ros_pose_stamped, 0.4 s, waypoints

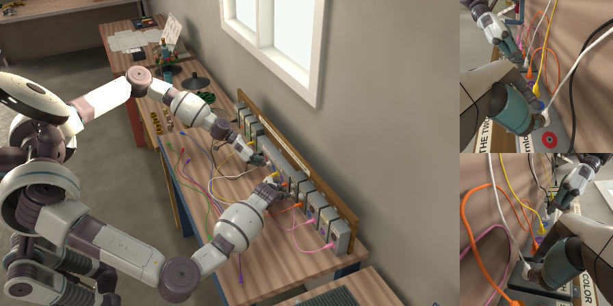R 939 -149 69, 78 5 -62, -3 100 3, 3, tips 22 42 153, 24 76 155, 9 55 79. L 938 92 67, 78 -5 -63, 4 100 -3, 2, tips 23 -44 153, 24 -77 155, 9 -55 78. Base. Camera 375 -1187 1194, 24 76 -61, 93 -35 -7
right_pose: {position: {x: 0.9391, y: -0.1486, z: 0.0688}, orientation: {x: -0.009, y: 0.901, z: 0.021, w: 0.433}}
right_gripper: {position: 0.0031}
right_thumb: {thumb_x: 0.0222, thumb_y: 0.0421, thumb_z: 0.1526}
right_index: {index_x: 0.0238, index_y: 0.0758, index_z: 0.1549}
right_middle: {middle_x: 0.0090, middle_y: 0.0553, middle_z: 0.0793}
left_pose: {position: {x: 0.9376, y: 0.0919, z: 0.0672}, orientation: {x: 0.014, y: 0.902, z: -0.022, w: 0.432}}
left_gripper: {position: 0.0018}
left_thumb: {thumb_x: 0.0229, thumb_y: -0.0437, thumb_z: 0.1530}
left_index: {index_x: 0.0237, index_y: -0.0766, index_z: 0.1551}
left_middle: {middle_x: 0.0090, middle_y: -0.0553, middle_z: 0.0785}
base: {forward: 0.0000, left: 0.0000, turn_left: 0.000}

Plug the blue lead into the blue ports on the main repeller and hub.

right_pose: {position: {x: 0.8963, y: -0.1499, z: 0.0976}, orientation: {x: -0.010, y: 0.901, z: 0.022, w: 0.432}}
right_gripper: {position: 0.0097}
right_thumb: {thumb_x: 0.0219, thumb_y: 0.0377, thumb_z: 0.1526}
right_index: {index_x: 0.0231, index_y: 0.0791, index_z: 0.1546}
right_middle: {middle_x: 0.0090, middle_y: 0.0532, middle_z: 0.0893}
left_pose: {position: {x: 0.8919, y: 0.0928, z: 0.0899}, orientation: {x: 0.014, y: 0.902, z: -0.023, w: 0.431}}
left_gripper: {position: 0.0088}
left_thumb: {thumb_x: 0.0217, thumb_y: -0.0368, thumb_z: 0.1527}
left_index: {index_x: 0.0232, index_y: -0.0798, index_z: 0.1547}
left_middle: {middle_x: 0.0090, middle_y: -0.0521, middle_z: 0.0901}
base: {forward: -0.0002, left: 0.0000, turn_left: 0.000}
